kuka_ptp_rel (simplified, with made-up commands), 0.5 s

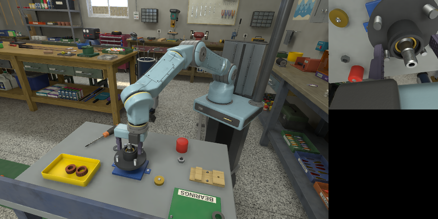R joints -4 63 6 51 -28 77 -45, 749 77 96, 1 -1 -100, 54 -84 2, 65. Torso joints 577. Camera 1024 470 505, -63 -63 -46, -72 70 3

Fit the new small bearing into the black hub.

PTP_REL {A1 -2.04, A2 -4.81, A3 -0.22, A4 0.07, A5 -0.20, A6 4.18, A7 0.98}
